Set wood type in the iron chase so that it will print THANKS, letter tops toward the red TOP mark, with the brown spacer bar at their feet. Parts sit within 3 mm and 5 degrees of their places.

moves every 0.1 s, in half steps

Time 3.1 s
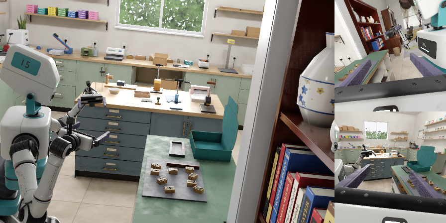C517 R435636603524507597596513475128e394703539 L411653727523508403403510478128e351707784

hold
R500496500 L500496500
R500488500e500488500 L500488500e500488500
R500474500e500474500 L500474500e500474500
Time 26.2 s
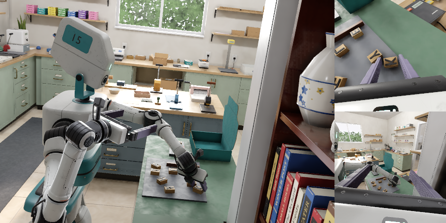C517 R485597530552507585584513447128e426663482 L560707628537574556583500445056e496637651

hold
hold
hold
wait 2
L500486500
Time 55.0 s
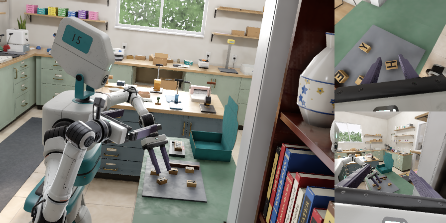C517 R485597530552507585584513447128e426663482 L516696638539579453423500436056e461630738

hold
L499512503
L499526503
L499538503e504508498
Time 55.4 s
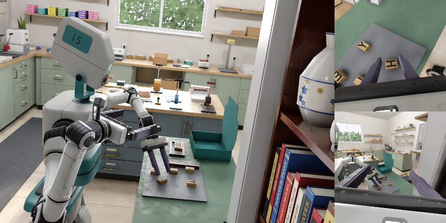C517 R485597530552507585584513447128e426663482 L516700638539579452423500436056e461631738

L498542501e505508497
L500534500
L500524500
L500512500
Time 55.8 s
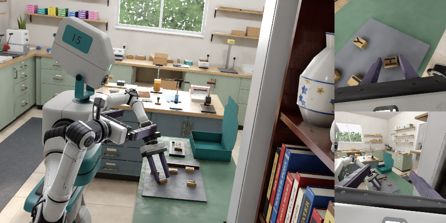C517 R485597530552507585584513447128e426663482 L516706638539579452423500436056e462633738

L500504500
hold
hold
L500500500500500500479
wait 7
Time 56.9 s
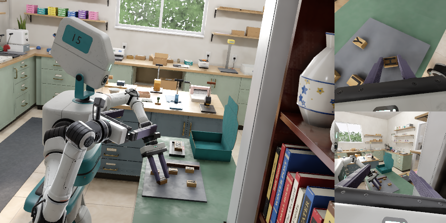C517 R485597530552507585584513447128e426663482 L516707638539579452423500436044e462634738

hold
hold
L500496500
L500484500
L501468502500496500500
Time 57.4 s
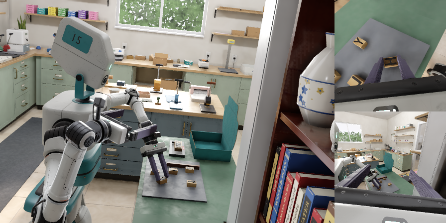C517 R485597530552507585584513447128e426663482 L516705638539579452423500436044e462633738

L503448516500484500500
L507436532500472500500
L512446556500456500500
L518466578500444500500
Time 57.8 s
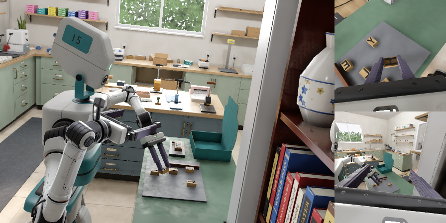C517 R485597530552507585584513447128e426663482 L518694646548579462438500422044e457630741

L521480590500440500500e470494512
L520488592500440500500e479494508
L520494592500438500500e487496504
L520498592503438501500
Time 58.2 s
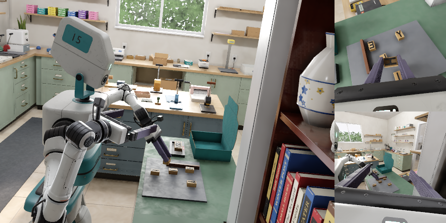C517 R485597530552507585584513447128e426663482 L522691665560579486479499402044e451629743

L521498594503440501500
L520500592500440500500
L520500592500438500500
L520500592503438501500
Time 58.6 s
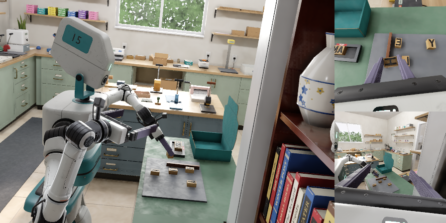C517 R485597530552507585584513447128e426663482 L526690683561579511519499402044e452630743

L520500592503438501500
Re500502500 L520502592502440499500e523494489
L520500592500440500500
L520500592500440500500
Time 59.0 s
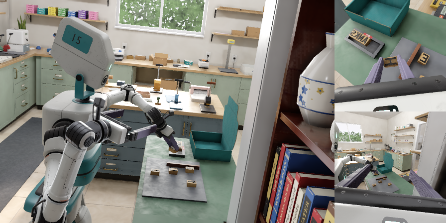C517 R485597530552507585584513447128e426663482 L531690706546579540566500425044e457629741

L519502591500440500500
L519506591502440499500
L519510591503440501500
L519516591502440499500e537502480
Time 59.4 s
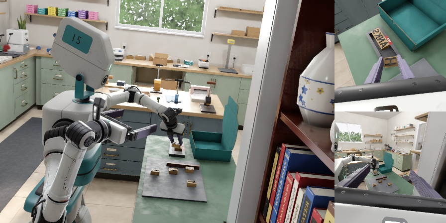C517 R485597530552507585584513447128e426663482 L535692727523579557592500462044e463630737

L520524582502446499500e533504477
L515532568502456499500e532506478
L510534544500472500500e519510484
L506530522499486498500
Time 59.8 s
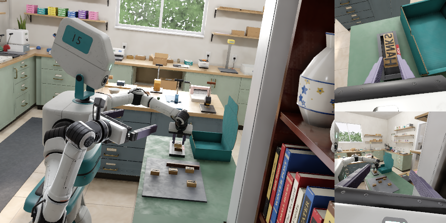C517 R485597530552507585584513447128e426663482 L538698741503579561600501495044e470631732

L501518506
L501506502
hold
hold
hold
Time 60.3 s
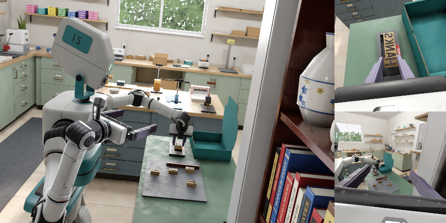C517 R485597530552507585584513447128e426663482 L539701742502579561600500497044e470632732

L502504499
L502508499
L502510499
L500510500
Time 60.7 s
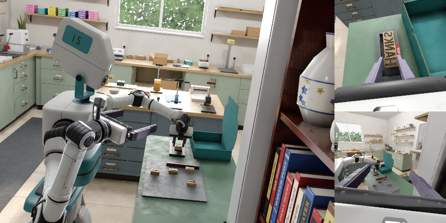C517 R485597530552507585584513447128e426663482 L539702742502579561600500497044e471633731

L500510500
L500510500
L500510500
L500508500
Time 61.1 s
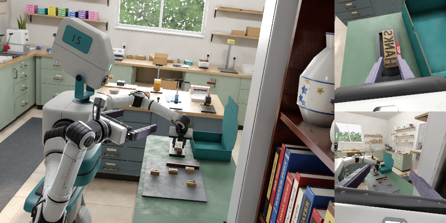C517 R485597530552507585584513447128e426663482 L539704742502579561600500497044e471634731

L500510500
L500510500
L503508501
L504506503
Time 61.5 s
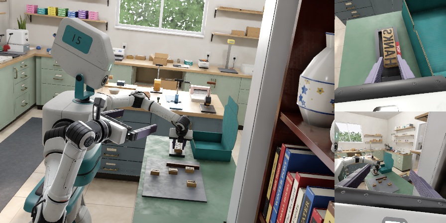C517 R485597530552507585584513447128e426663482 L539706742502579561600500497044e471634731

L504506503
L502504504
L502504504
L501504502
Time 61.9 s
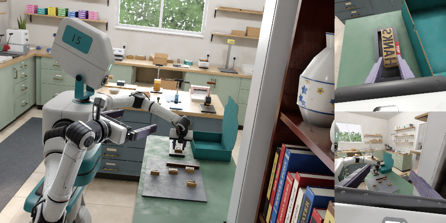C517 R485597530552507585584513447128e426663482 L540707743502579561600500497044e472635731

hold
hold
L501502502
hold
L501502502500500500512
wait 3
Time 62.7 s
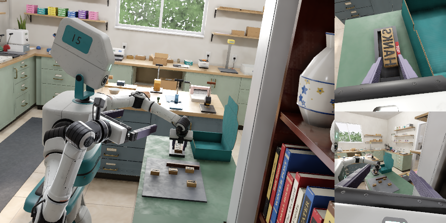C517 R485597530552507585584513447128e426663482 L540708743502579561600500497052e472635731

L500498500
L499484498
L499468498500506500500
L497452490500520500500
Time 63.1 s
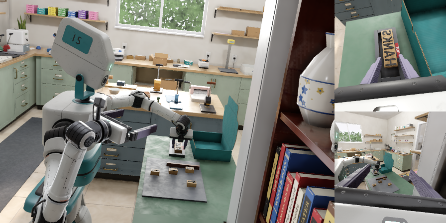C517 R485597530552507585584513447128e426663482 L540704743503579561600500495056e471634731

L495444476500536500500
L491446458500550500500
L485456441500558500500
L481470429500562500500
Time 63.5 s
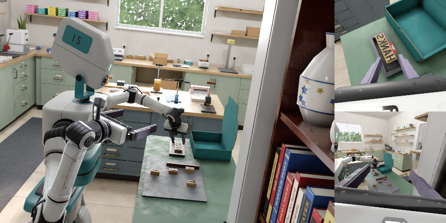C517 R485597530552507585584513447128e426663482 L537693734524579556592500461056e460630739

L481482425500562500500
L482492422500562500500
L481496420500562500500
L479500421501560502500
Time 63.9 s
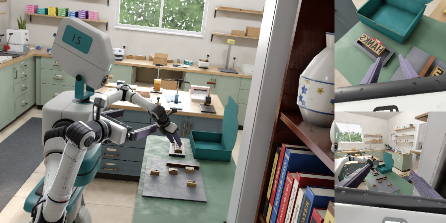C517 R485597530552507585584513447128e426663482 L533690717548578539564500423056e449630744

L479502419499560503500
L481506420498562501500
L482508422498562501500
L483514428498556501500
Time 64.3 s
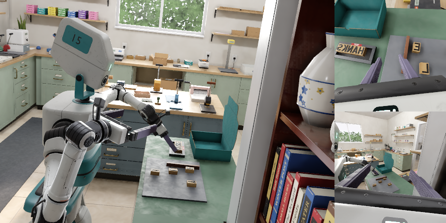C517 R485597530552507585584513447128e426663482 L529691700560579514522501403056e440631747

L485518436498548501500
L486524453498534501500
L491524473500518500500
L497516488
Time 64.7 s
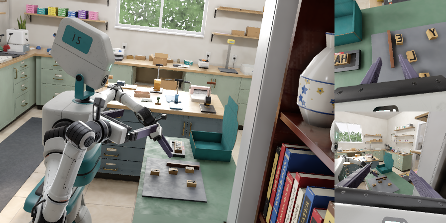C517 R485597530552507585584513447128e426663482 L526695690561579498497500400056e437632747

L500506496
hold
hold
L498514501498500501469
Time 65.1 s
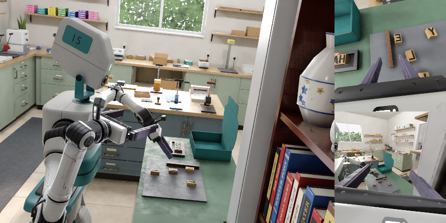C517 R485597530552507585584513447128e426663482 L526697689561579498496500400056e437632747

L498528501
L498538501
L500540500
L500534500
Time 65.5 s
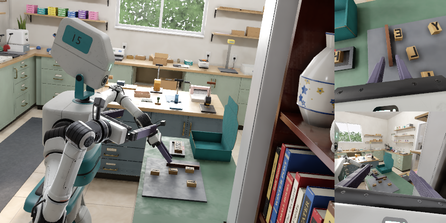C517 R485597530552507585584513447128e426663482 L526705689561579497496500400026e438633747

L500524500e509498500
L500510500
L500502500
hold
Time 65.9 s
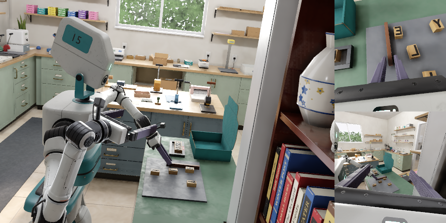C517 R485597530552507585584513447128e427663482 L526707689561579497496500400025e439633747

L500500500
L500500500500500500482
hold
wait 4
L500498500
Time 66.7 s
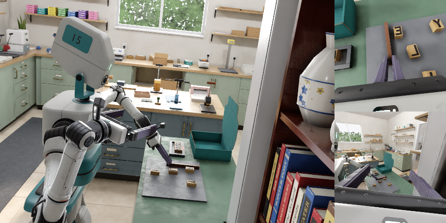C517 R485597530552507585584513447128e426663482 L526707689561579497496500400013e439633747

L500484500
L500466500
L501442502
L502424504502498499500
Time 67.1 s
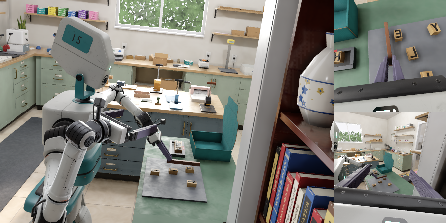C517 R485597530552507585584513447128e426663482 L526700689561579497496500400013e437632747

L503418521502482499500
L506428539500462500500
L507452550500448500500
L508474554500442500500
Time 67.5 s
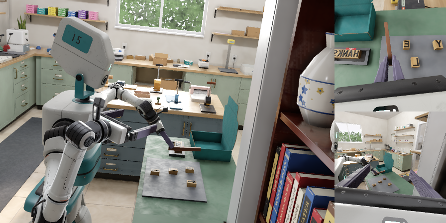C517 R485597530552507585584513447128e426663482 L526686695561579509515500401013e440630747

Re500502500 L509486556500440500500e550488485
L508492558502438499500
L506494559502438499500
L506500559500440500500
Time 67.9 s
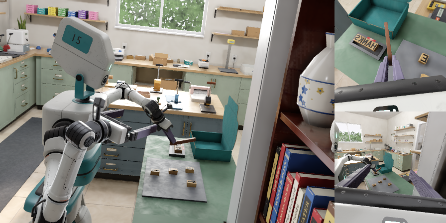C517 R485597530552507585584513447128e427663482 L528683709548579538562500421013e451628743

L508502558500440500500
L507502556502440499500
L507504556503440501500e544494476
L506510557500440500500e541496475
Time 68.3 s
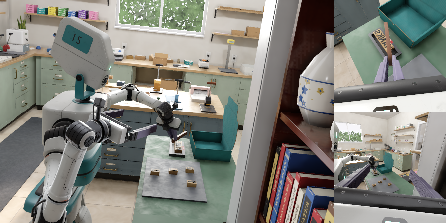C517 R485597530552507585584513447128e427663482 L530684721526579555590500457013e460627739

L506516559500440500500e534500479
L506528557500446500500
L506552544502464499500
L503570530502484499500
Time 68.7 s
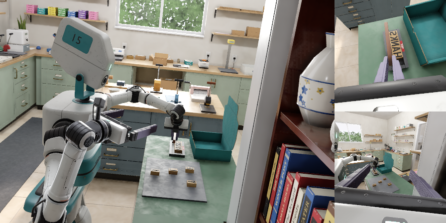C517 R485597530552507585584513447128e427663482 L531690733503579561600501495013e467629734

L501564515502496499500
L500542504
L502520499
hold
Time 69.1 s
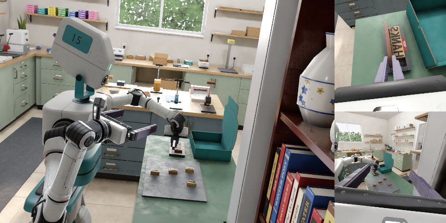C517 R485597530552507585584513447128e427663482 L531700735502579561600500497013e468632733

hold
hold
L500502500
L500506500
L499508498
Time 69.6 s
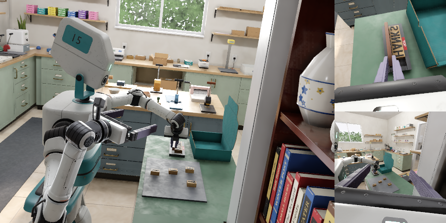C517 R485597530552507585584513447128e427663482 L531701735502579561600500497013e468633733

L499508498
L500508500
L500506500
L502506499
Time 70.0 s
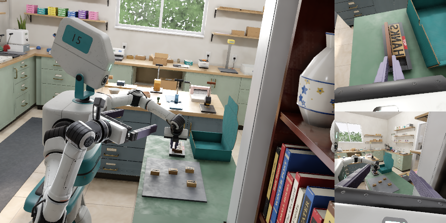C517 R485597530552507585584513447128e427663482 L531703735502579561600500497013e468633733

L505508497502500499500
L504510500504500498500
L502510499504500500500
L501508497
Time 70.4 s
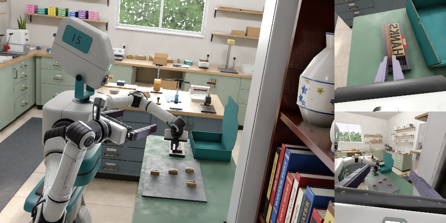C517 R485597530552507585584513447128e427663482 L532705735502578563600500497013e470634732

L500506496502502499500
L500506496
L501508497497500499500
L500510500496500500500
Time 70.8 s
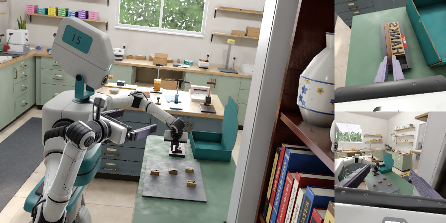C517 R485597530552507585584513447128e427663482 L532707734502578563600500497013e470635732

L501510502496500500500
L501508502496500500500
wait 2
L500502500500500500500
hold
L500502500500500500540
L500502500500500500540
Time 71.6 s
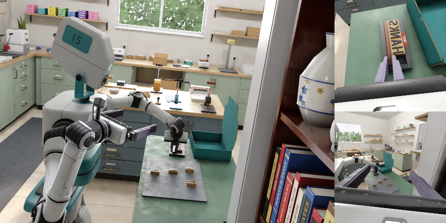C517 R485597530552507585584513447128e427663482 L532708734502579561600500497013e469635732

L500502500500500500540
L500502500500500500540
L501500502500500500533
hold
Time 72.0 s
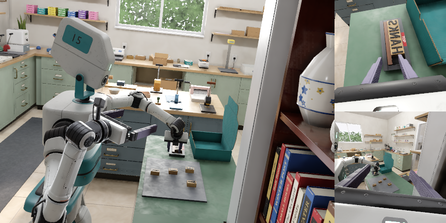C517 R485597530552507585584513447128e427663482 L532708734502579561600500497056e469635732

hold
L500500500
L499492498500502500500
L500478500500504500500
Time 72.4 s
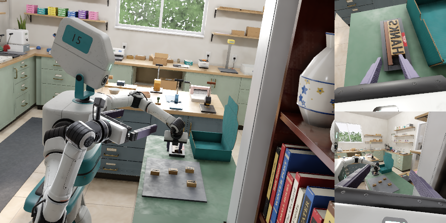C517 R485597530552507585584513447128e427663482 L532707734503579561600500496056e469635733

L499464498500514500500
L497454490500530500500
L493452481500544500500
L489456472500554500500
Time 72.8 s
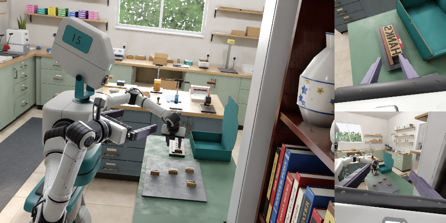C517 R485597530552507585584513447128e427663482 L531698732515579559597499475056e462632738

L487466464500558500500
L486472458500560500500
L484480452501560502500
L483484451499560503500
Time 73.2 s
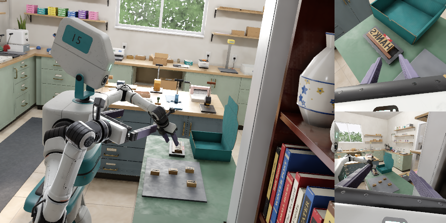C517 R485597530552507585584513447128e427663482 L528692724537579549580500440056e448630744

L485488450498560501500
L482490449500560500500
L482494449500560500500
L482496449498560501500
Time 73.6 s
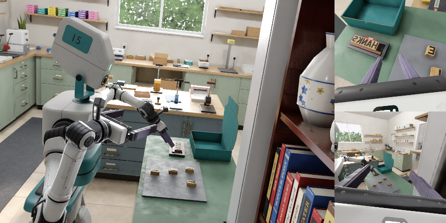C517 R485597530552507585584513447128e427663482 L524690712556579524540500408056e433631748

L482498449498560501500
L482498449498560501500
L482500449500562500500e448506498
L484500448500562500500e459508498
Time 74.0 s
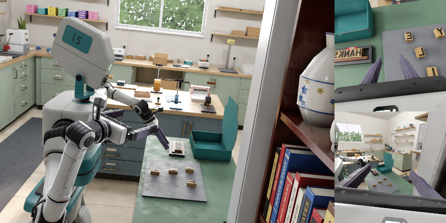C517 R485597530552507585584513447128e427663482 L520689702560580501501500400056e420631749

L483500446500560500500e472506498
L484500448500560500500
L482502449500562500500
L482502449500562500500
